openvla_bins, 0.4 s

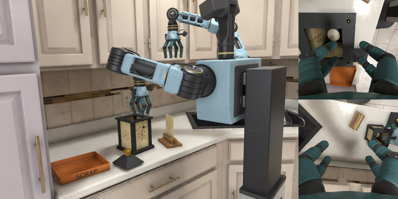R 137 -248 1339, 4 98 17, -68 15 -72, 76, tips 19 -46 131, 19 46 131, -19 46 131, -19 -46 131. L -43 63 1228, 3 98 17, 69 10 -72, 42, tips 18 29 131, 19 -29 131, -19 -29 131, -19 29 131. Base. Camera 483, -4 -98 -17

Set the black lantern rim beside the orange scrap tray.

128 128 128 128 128 128 174 128 128 128 128 128 128 128 128 128 128 128 128 128 148 131 128 128 128 95 128 128 128 128 128 128 128 128 128 128 128 128 128 128 128
